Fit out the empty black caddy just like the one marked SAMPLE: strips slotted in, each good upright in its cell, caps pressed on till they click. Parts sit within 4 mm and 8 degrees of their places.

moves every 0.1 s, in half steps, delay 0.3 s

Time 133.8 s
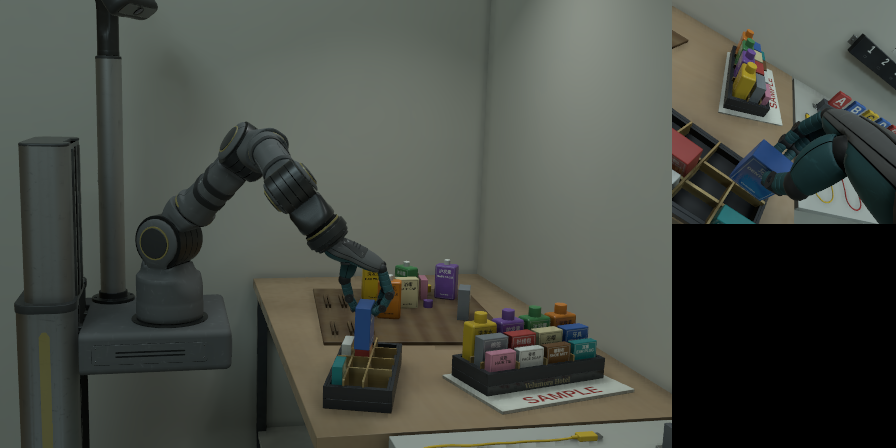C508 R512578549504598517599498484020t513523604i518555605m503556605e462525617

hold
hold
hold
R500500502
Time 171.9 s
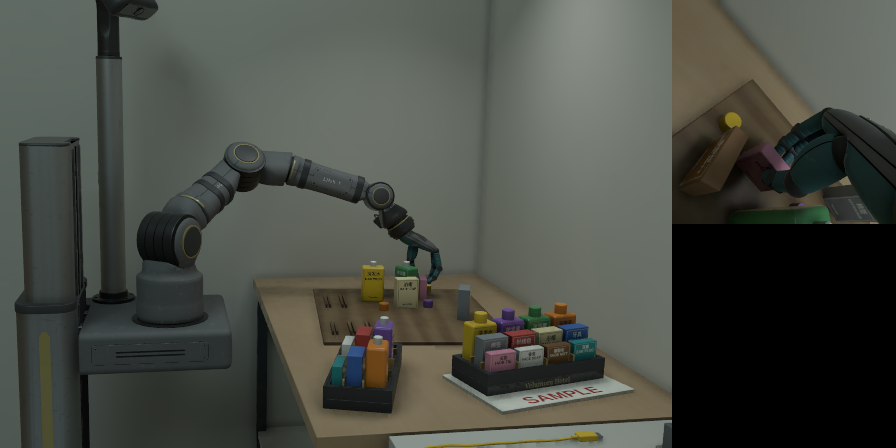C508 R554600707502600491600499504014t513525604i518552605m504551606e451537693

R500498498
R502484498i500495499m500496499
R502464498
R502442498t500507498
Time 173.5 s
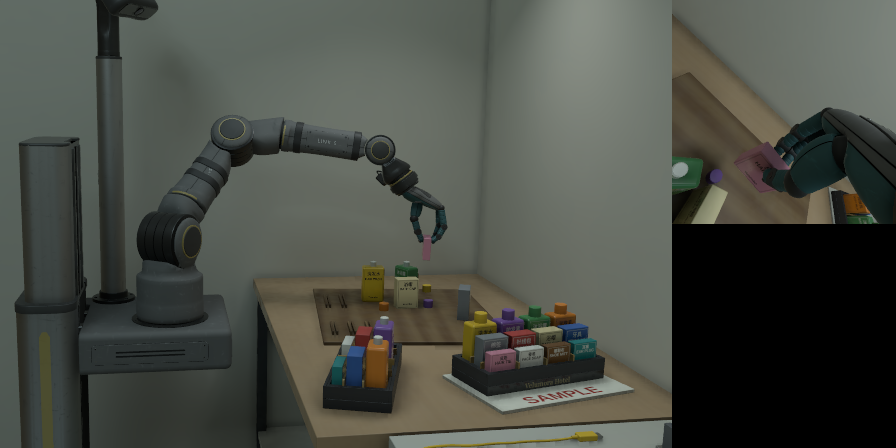C508 R552571679502600492600498499012t513526604i518551605m503550606e446519679

R463496370500506500500
R459500372e480468446
R455502373500504500500
R452506376500504500500
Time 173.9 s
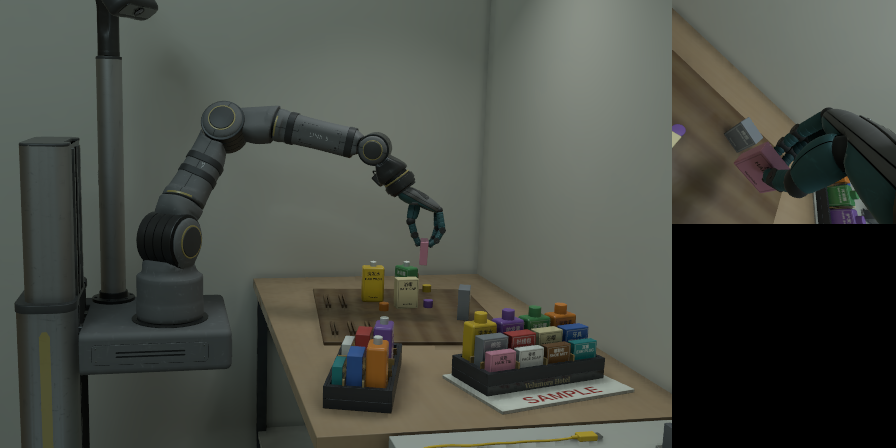C508 R547570656501600491600498495012t513526604i518551605m503550606e443512670

R448508376500506500500
R442510379
R438514382498506502500
R433516386498506500500
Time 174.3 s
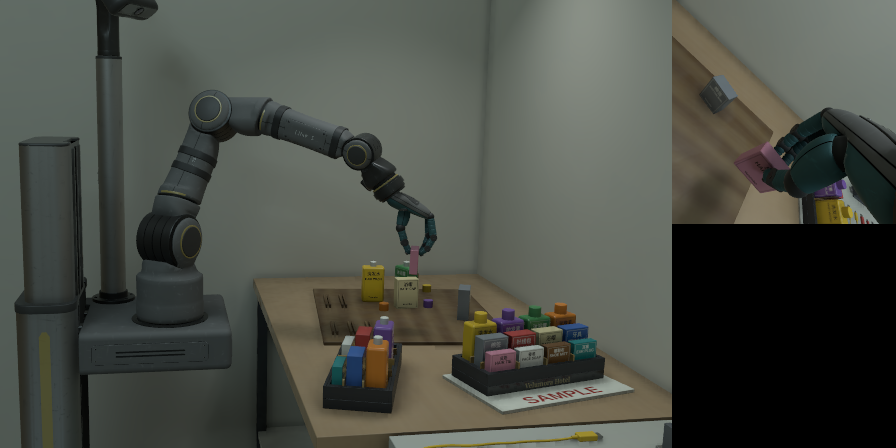C508 R540570637501600491600498493012t513526604i518551605m503550606e440508662

R431520389498506500500e463488443
R426528395500504500500e467492454
R425536400500504502500
R427544412500504502500
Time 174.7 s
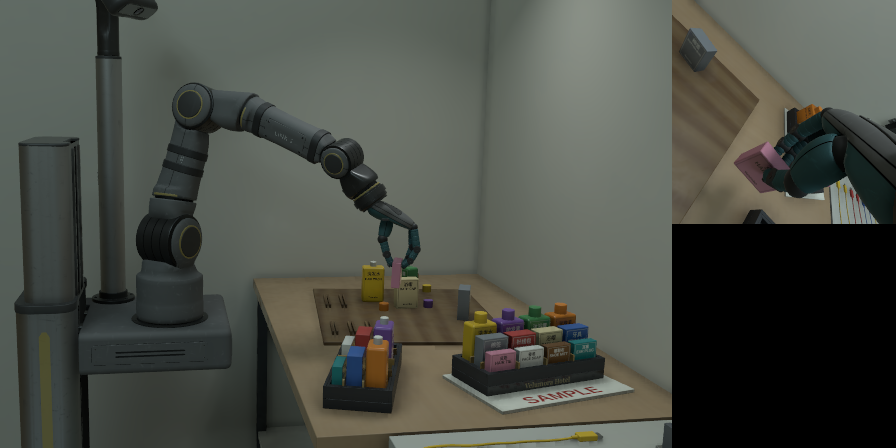C508 R528572614501600491599498490012t513526604i518551605m503550606e432504648

R435550425500506500500
R452556446
R469556466
R484540484
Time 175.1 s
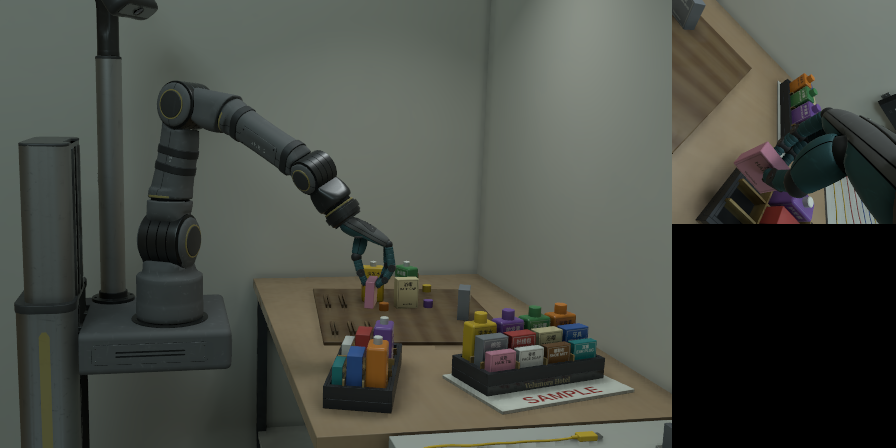C508 R517578599501600491599498488012t513526604i518551605m503550606e429503643

hold
hold
hold
R502500500
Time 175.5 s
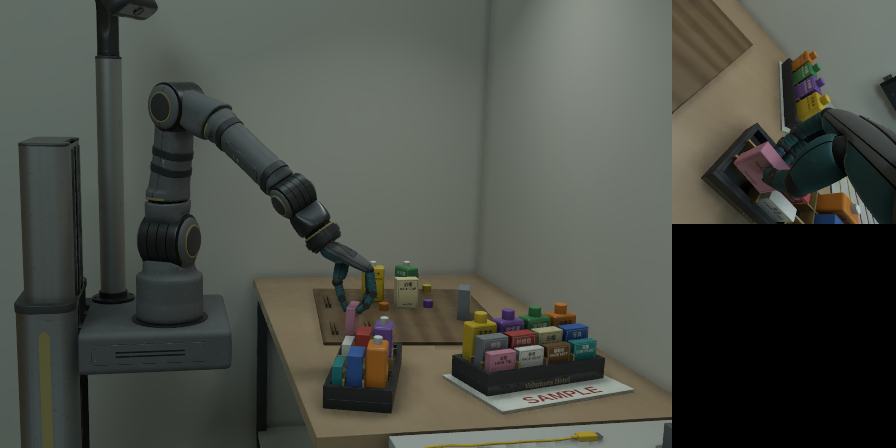C508 R510588592501600492599498486012t513526604i518551605m503550606e427504635

hold
hold
hold
hold
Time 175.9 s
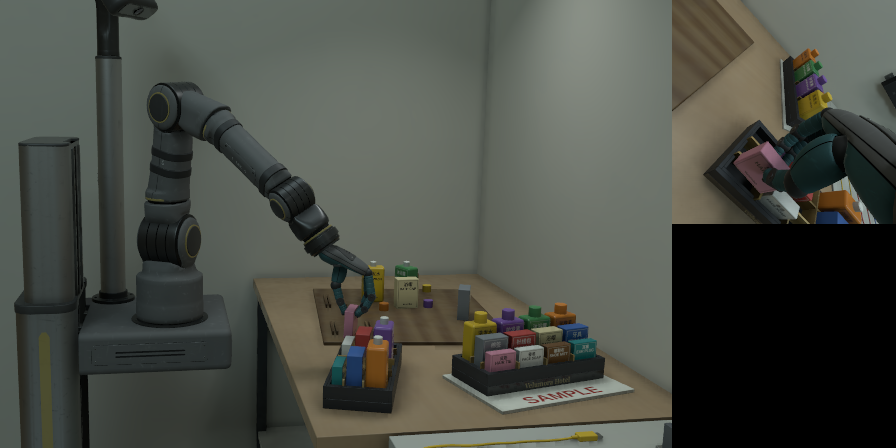C508 R510588592501600491599498486012t513526604i518551605m503550606e427504635

hold
hold
R502500502
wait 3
R499504496499494496500
R501506494497490492500
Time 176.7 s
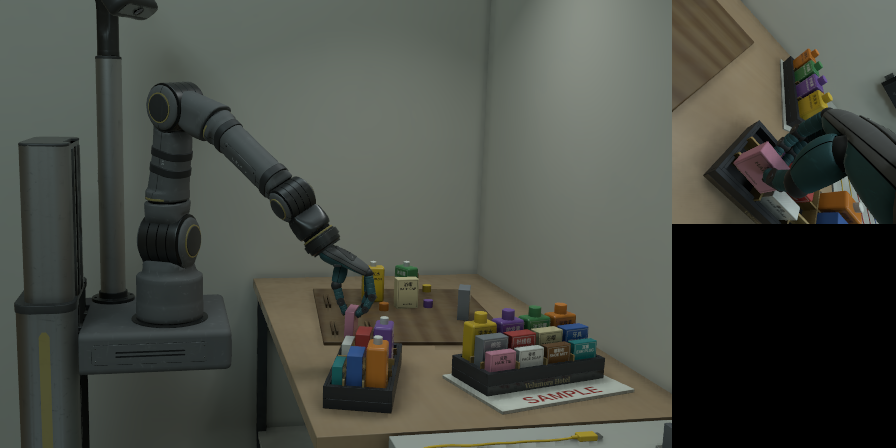C508 R510588592501600491599498486012t513526604i518551605m503550606e427504635

R499510492497490492500
R501510496
R502514498
R504518497
R504522497i499494498m500496498
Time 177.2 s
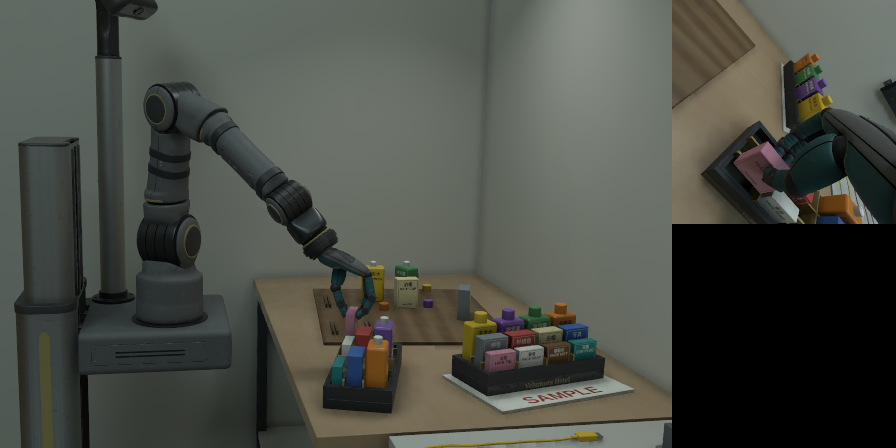C508 R510589591504599490599495490012t513526604i518551605m503550606e425504633

R502522498
R502516500
hold
hold
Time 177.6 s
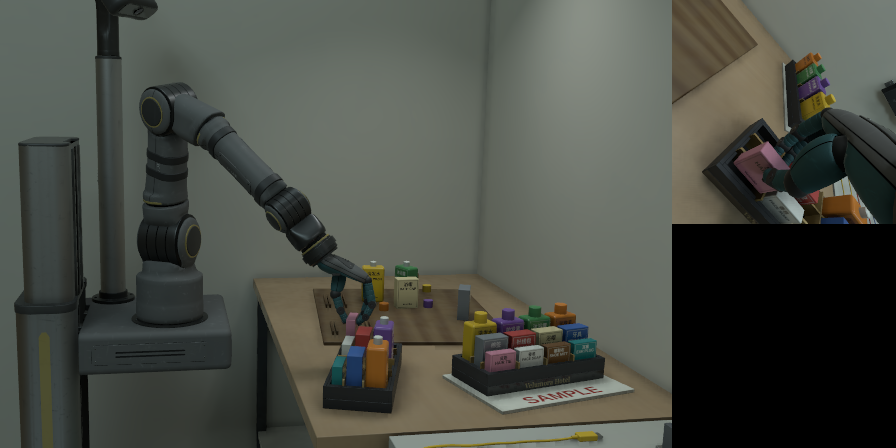C508 R510592591505599490599494491012t513526604i518550605m503550606e425505627

hold
R500508500
R500516500
R500522502
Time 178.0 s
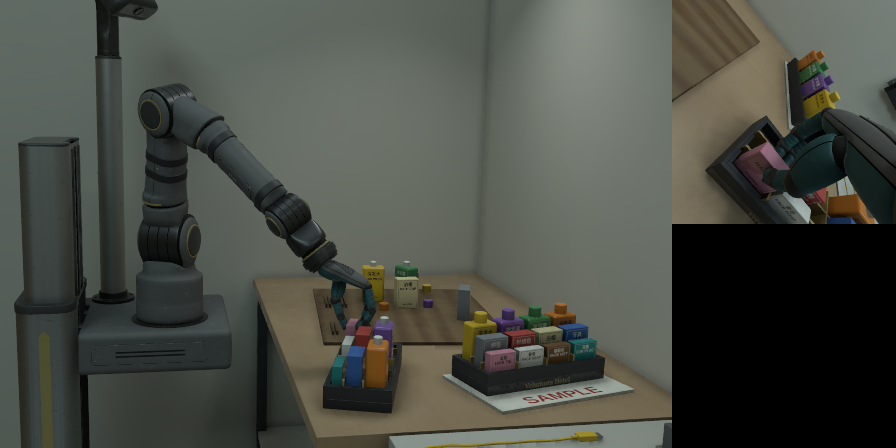C508 R510594591505599490599494491012t513526604i517550605m503550605e425505626

R500522502
R502516502
hold
R502502500
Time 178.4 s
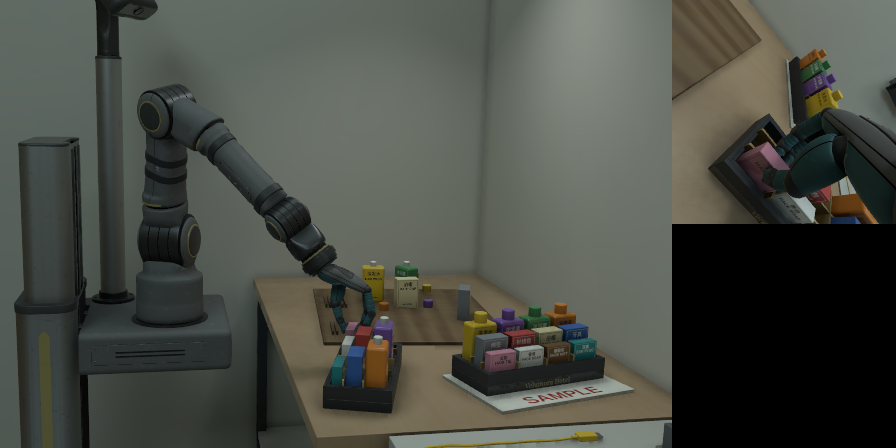C508 R510596591505599490599494491012t513526604i517550605m503549605e425506625

hold
hold
Rt500506499i500496499m500497499
Rt500502500i500499500m500499500
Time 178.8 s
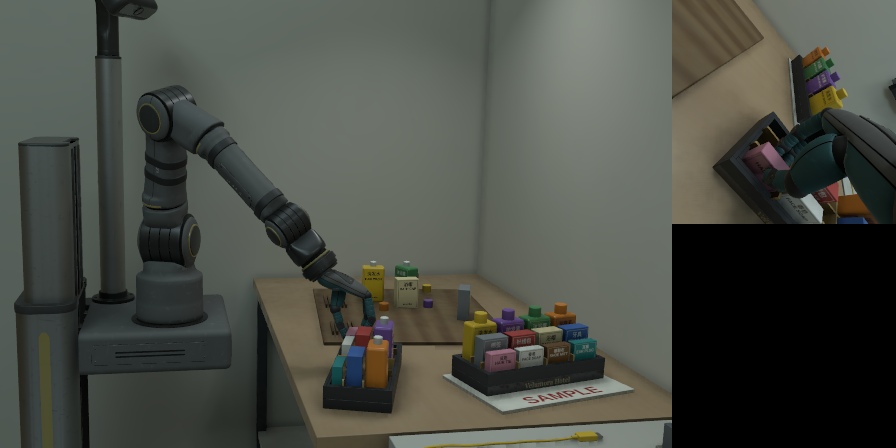C508 R510598591505599490599494491012t513526604i517550605m503550605e425506623

Rt500499500i500501500m500501500
Rt500499500i500501500m500501500
Rt500498500i500502500m500502500
Rt500498500i500503500m500503500
Rt500494500i500507500m500507500
Rt500491500i500510500m500511500
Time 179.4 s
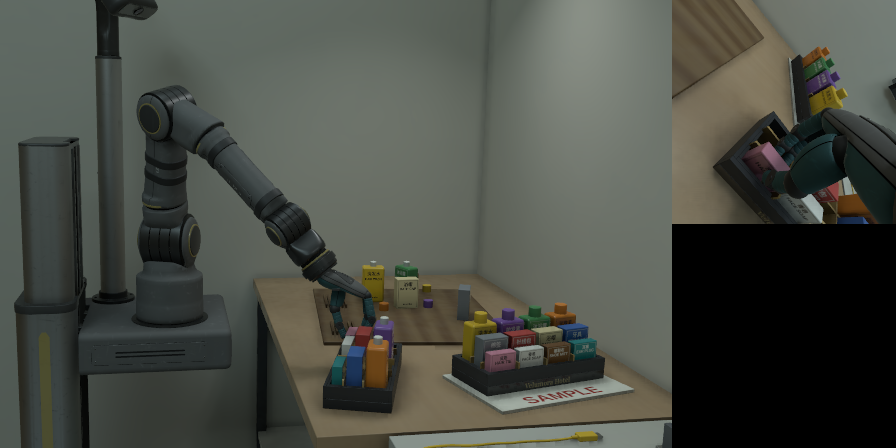C508 R510598591505599490599494491015t513524604i517552606m503551606e425506623

Rt500494500
hold
hold
hold
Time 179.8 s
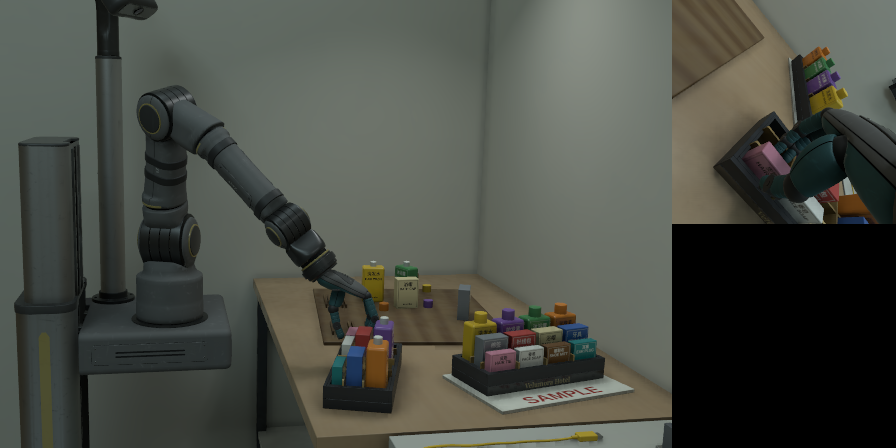C508 R510598591505599490599494491032t512516604i517561606m503561606e425506623

R502498500
R502486500
R502470502
R514458514502502500500
R529456530
R552462553504502501500
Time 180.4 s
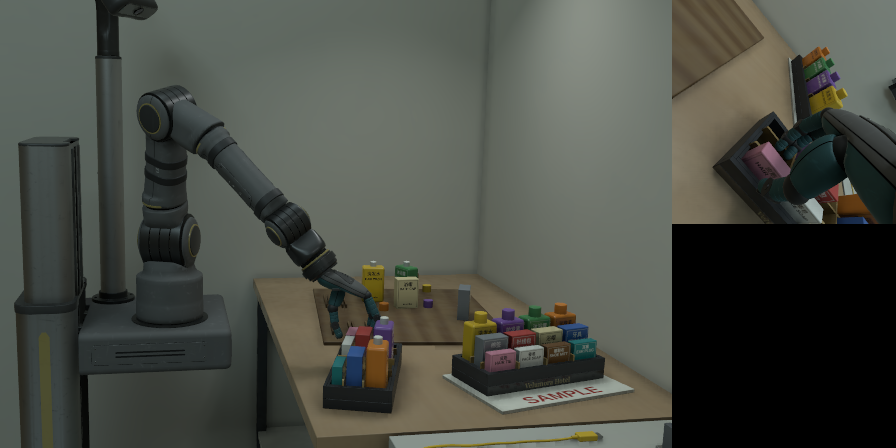C508 R510597591505599490599494491035t512516604i517563606m503563606e425506623

R569468571504502501500
R581476585506504501500
R586482591506504499500
R587486597508504499500
